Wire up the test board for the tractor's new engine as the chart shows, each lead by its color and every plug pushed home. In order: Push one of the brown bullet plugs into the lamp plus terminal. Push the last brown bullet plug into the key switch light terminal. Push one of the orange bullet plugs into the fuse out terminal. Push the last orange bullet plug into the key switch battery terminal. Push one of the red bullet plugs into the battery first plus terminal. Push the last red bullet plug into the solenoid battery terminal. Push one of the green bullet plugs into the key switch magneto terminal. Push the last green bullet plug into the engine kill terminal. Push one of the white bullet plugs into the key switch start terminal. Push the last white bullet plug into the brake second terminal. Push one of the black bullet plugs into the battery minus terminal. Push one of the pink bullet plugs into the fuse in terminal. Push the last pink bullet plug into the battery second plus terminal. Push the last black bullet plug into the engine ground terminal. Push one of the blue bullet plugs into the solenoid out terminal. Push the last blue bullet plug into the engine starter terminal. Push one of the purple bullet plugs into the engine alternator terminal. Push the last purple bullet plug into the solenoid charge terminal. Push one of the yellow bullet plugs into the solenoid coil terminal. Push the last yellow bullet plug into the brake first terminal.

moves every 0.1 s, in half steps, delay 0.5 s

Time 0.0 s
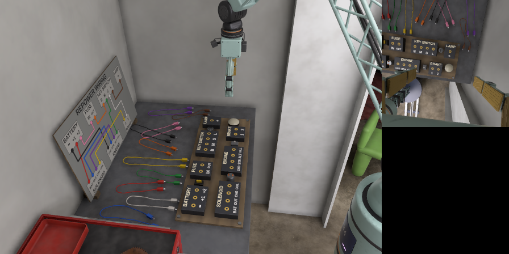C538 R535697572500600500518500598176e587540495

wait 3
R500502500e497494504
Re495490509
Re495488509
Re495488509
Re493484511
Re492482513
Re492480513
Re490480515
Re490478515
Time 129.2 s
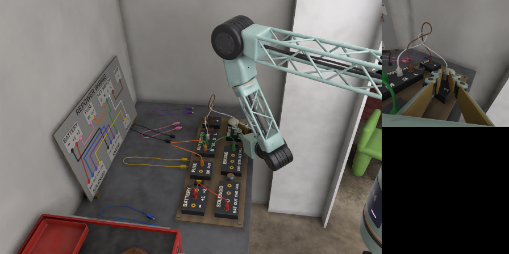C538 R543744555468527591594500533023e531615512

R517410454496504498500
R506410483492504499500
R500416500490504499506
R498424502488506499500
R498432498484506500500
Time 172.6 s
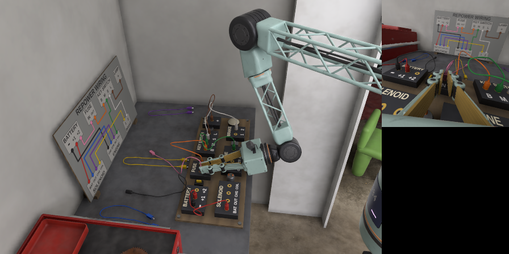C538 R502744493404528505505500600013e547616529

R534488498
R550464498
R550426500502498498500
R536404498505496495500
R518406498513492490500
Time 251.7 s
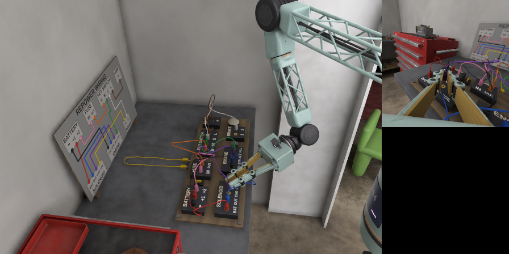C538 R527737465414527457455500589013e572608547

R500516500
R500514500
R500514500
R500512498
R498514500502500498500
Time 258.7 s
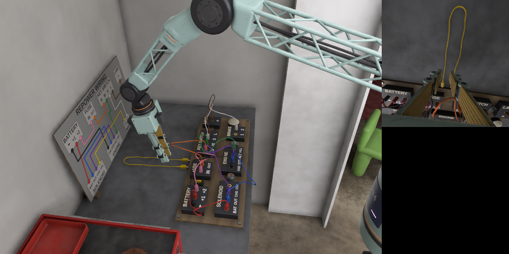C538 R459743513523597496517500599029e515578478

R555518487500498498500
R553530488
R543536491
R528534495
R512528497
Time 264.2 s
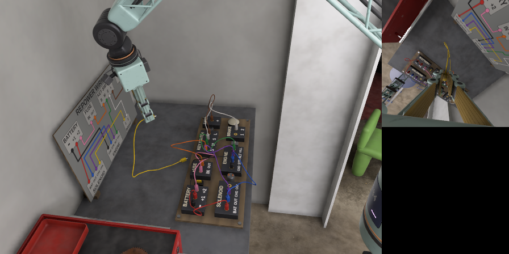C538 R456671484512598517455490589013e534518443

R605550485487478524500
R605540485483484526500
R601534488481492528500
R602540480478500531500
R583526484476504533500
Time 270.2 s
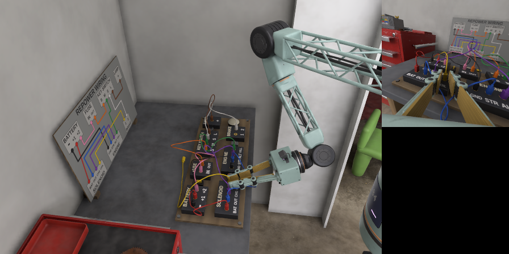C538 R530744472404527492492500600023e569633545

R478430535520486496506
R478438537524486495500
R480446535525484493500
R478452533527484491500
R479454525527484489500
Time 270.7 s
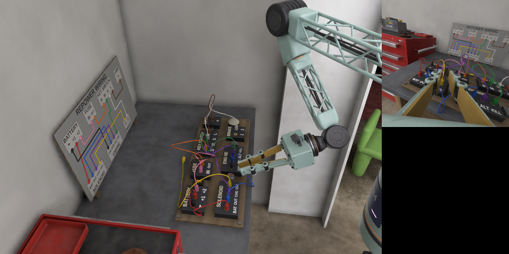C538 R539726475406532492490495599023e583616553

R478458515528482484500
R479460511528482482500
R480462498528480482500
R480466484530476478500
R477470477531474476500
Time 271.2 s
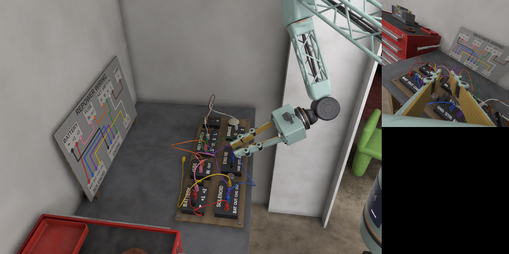C538 R534712483409539488477475594029e584577547

R458478487537470473500
R434486504543468473500
R408492525544470477500
R393498545542474481500
R386502558538480481500
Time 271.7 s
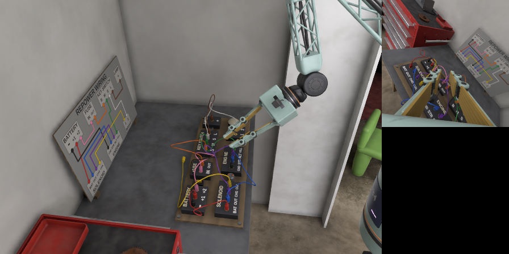C538 R528700484421558483451456575029e578541527

R384502556538484483500
R386502554536488484500
R384506556536490484500
R384514556536492480500
R387524552535494474500
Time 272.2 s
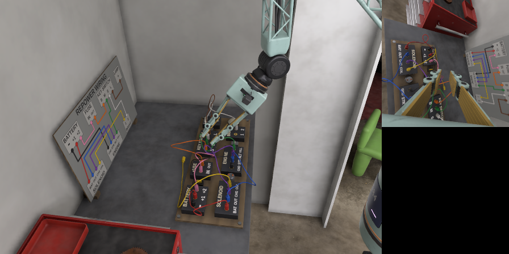C538 R506698490438578488425446539029e566516495

R407548544532494466500
R427570533529494460500
R449586526523496459500
R457590527517502460500
R480608519516502464500
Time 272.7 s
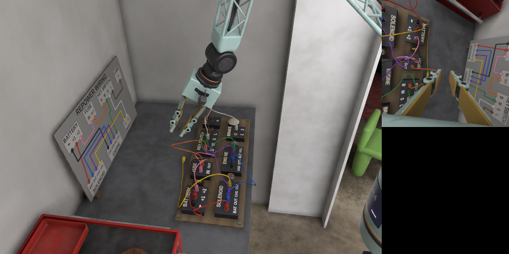C538 R475701505454589506412454512029e552515477

R491616509513502472500
R499600506510502483500
R502576504507500493500
R502544502506500499500
R502520502
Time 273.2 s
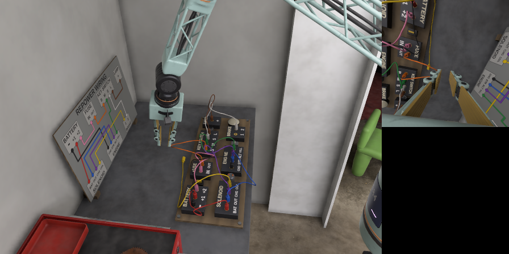C538 R461723511489597522401488502029e528537467

hold
hold
hold
hold
R517504506
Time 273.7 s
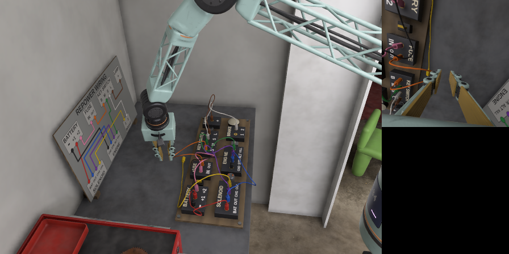C538 R460743512501596528400501502029e515560465

R536508512498502500500
R549512518496504500500
R556520517496508498500
R552530516494510499500
R546538515494510499500
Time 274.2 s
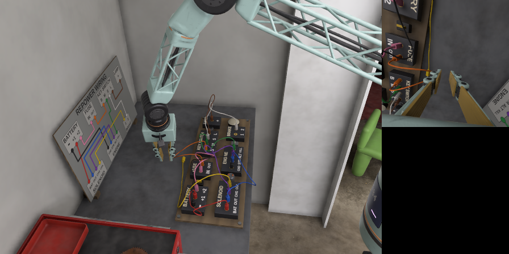C538 R461743512501596528400500502029e515560465

R527536511496508500500
R513528505
R504514500
hold
hold
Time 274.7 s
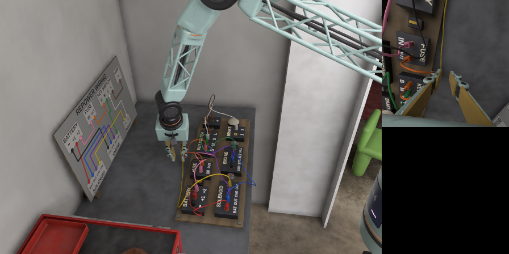C538 R474749516502597524400500509029e518560472

R500502500500500500471
hold
hold
R498502500
hold
hold
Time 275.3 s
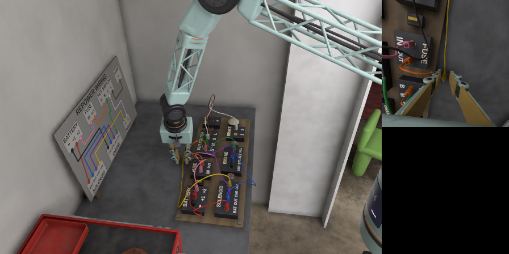C538 R477753517503597523401500511029e518564475

hold
hold
R478484499502498500500
R451466498
R422452489502500498500
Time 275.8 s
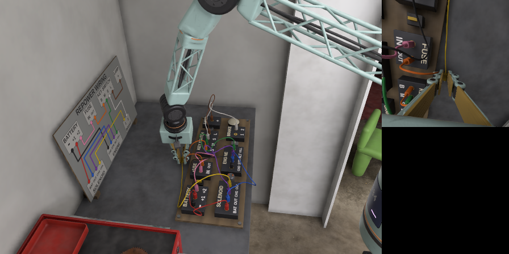C538 R477753517503597523401500511014e518564475

R403446478
R412428456500500498500
R439410443
R472398435
R500396430498500502500
R524398429
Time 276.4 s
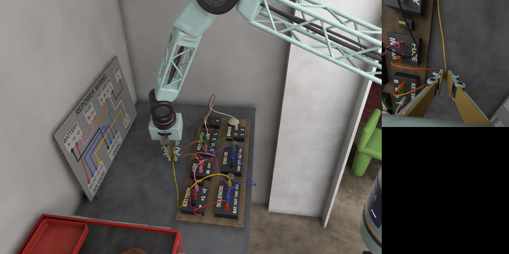C538 R464746515503597524401501511014e517562471

R542400432
R561406440
R578414448
R594424460
R606436473
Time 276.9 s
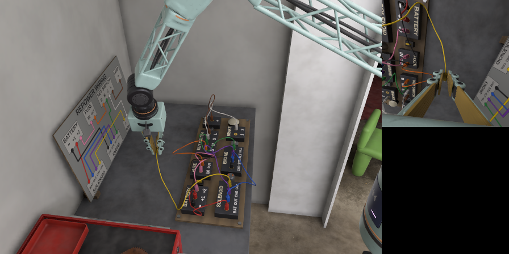C538 R454720498502597525401499510014e518546456

R618454494499502494500
R624472513500502496500
R625492533496506498500
R621508548492512503500
R598522559488522514500
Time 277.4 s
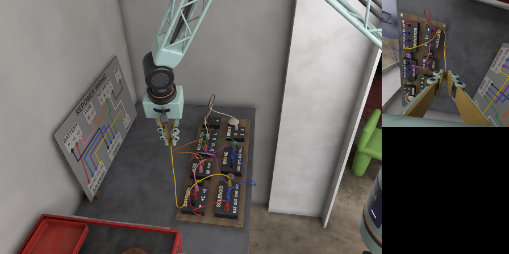C538 R474696484501597525401498510014e534518444

R576528561483532524500
R556528562482540532500
R544526561482544536500
R539522558481546539500
R537518560481546541500
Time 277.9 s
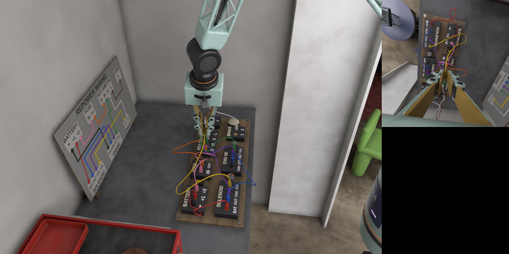C538 R505692491498598522401494516014e551503450

R540516564481548541500
R540514566481550543500
R540510568481550545500
R543506569483548544500
R543502569483548544500
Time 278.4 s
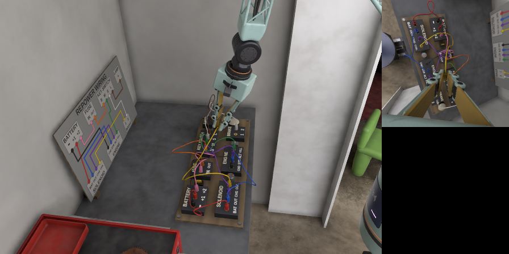C538 R519699507472596510422471555014e565504477

R543500571485548546500
R543502571488546548500
R540506568488544550500
R533516558490542548500
R523526544491536545500
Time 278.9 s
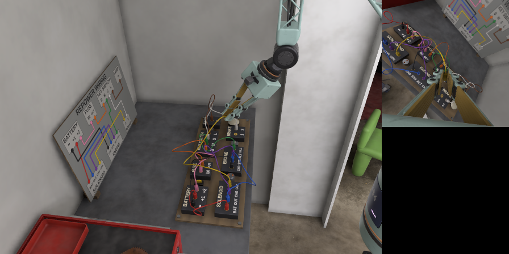C538 R530702526442580515470463588014e580514506

R516532530493530541500
R513540521494524537500
R507550511496520533500
R503556508496518531500
R500564502495516529500
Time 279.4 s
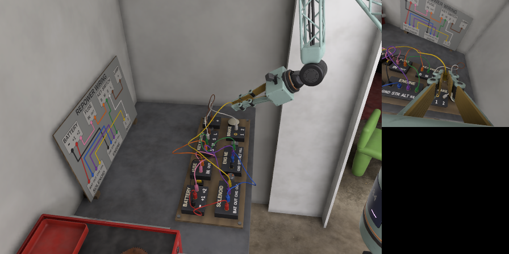C538 R540703544424555534523474594013e594537534

R500570500497514525500
R500578500498512520500
R500572500500508516500
R500562498501506510500
R498540496
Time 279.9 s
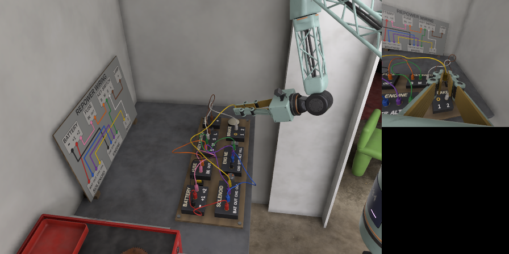C538 R543715549419534547547491588013e594574551

hold
R500502498498500498500
R500500500
hold
hold
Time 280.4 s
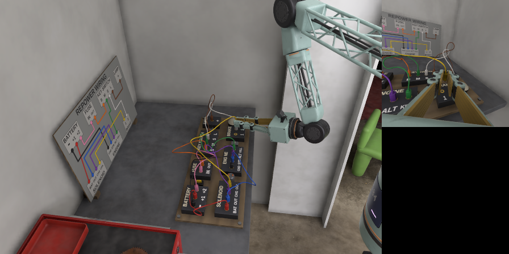C538 R543733549418522553554500584013e590609556

R500504500
R500512498
R500520498
R500524500
R502526500
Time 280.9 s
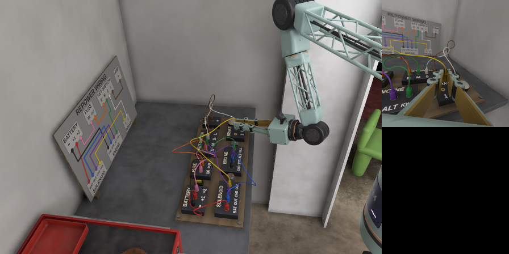C538 R543734549418522553554500584013e590611556

R502522500
R500518500
R500516500
R500514500
R500512500
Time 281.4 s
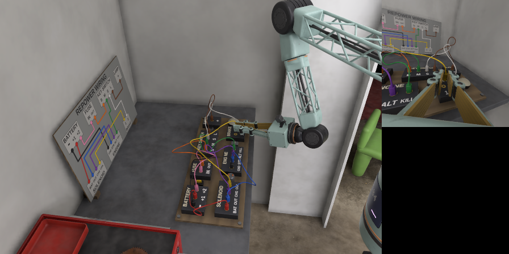C538 R543739549418522553554500584013e589616556

R500514500
R498516502500500496500
R498518502
R498518502497502494500
R498514502
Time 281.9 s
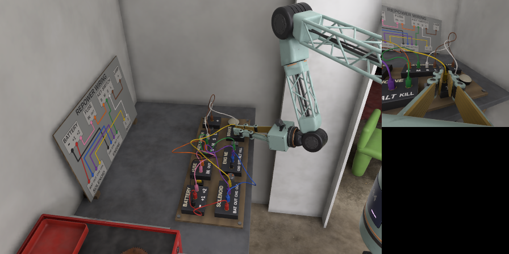C538 R543743549418522553554500584013e590621556

hold
R500510502
R500508502498500498500
R500506502
hold
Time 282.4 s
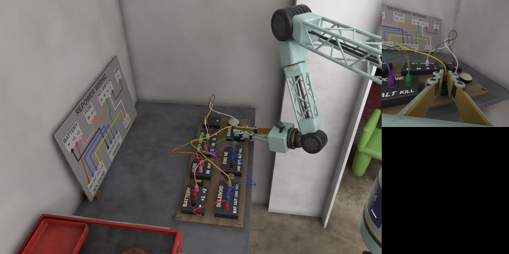C538 R543745549418522553555500584013e589623556

hold
R500500500500500500500
hold
hold
hold
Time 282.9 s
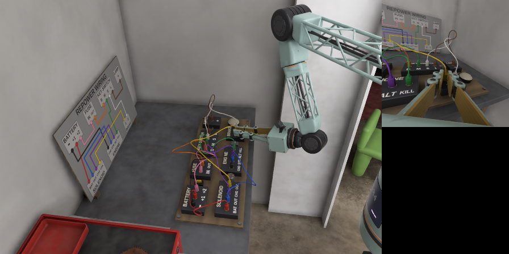C538 R543745549418523553554501584013e589623556

R500500500500500500510
R500500500500500500509
hold
hold
hold
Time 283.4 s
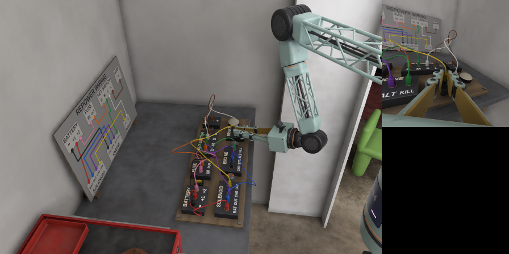C538 R543745549418523553555501584013e589622556

hold
R504500498
R524492485500500498500
R549480470
R567454458
R567426456
R545396470500496502500
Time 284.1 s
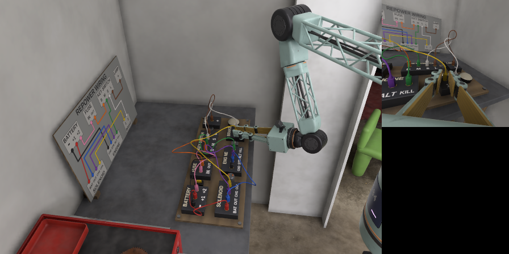C538 R543745549418523553555501584022e589622556

R515378490500494502517
R498378500498492504500
R496386498498488504500
R489400489496480502500
R472424471494468501500
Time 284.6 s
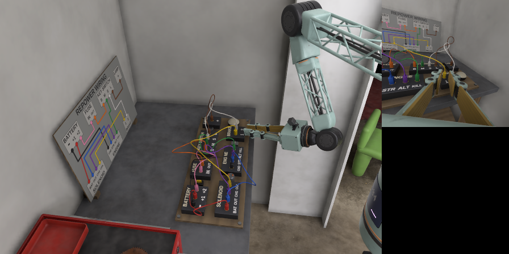C538 R557735540419525554555500583022e602619561

R458446457494456497500
R456466449495448491500
R460476450498448486500
R469478463502458486500
R481480478505470487500
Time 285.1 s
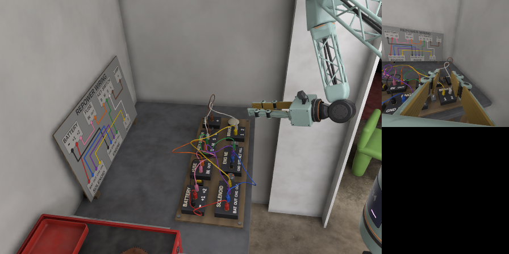C538 R558704538415526546549502587039e612583560

R493486491503484492500
hold
R500500500
hold
hold
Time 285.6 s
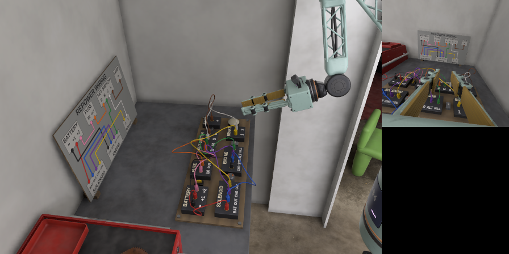C538 R547695526407534511512502599039e617553551

hold
hold
hold
hold
hold
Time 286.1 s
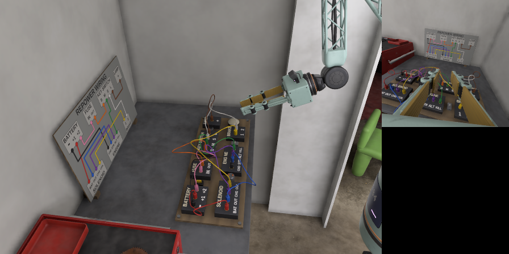C538 R546693524408538505506500600039e617546547

hold
hold
hold
hold
hold
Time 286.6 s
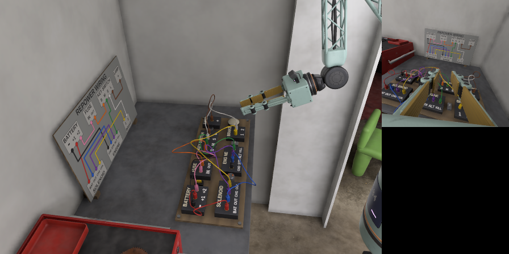C538 R546693524408538505506500600039e617546547

hold
hold
hold
hold
hold
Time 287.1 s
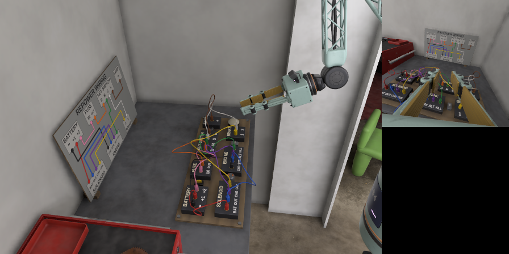C538 R546693524408538505506500600039e617546547

done
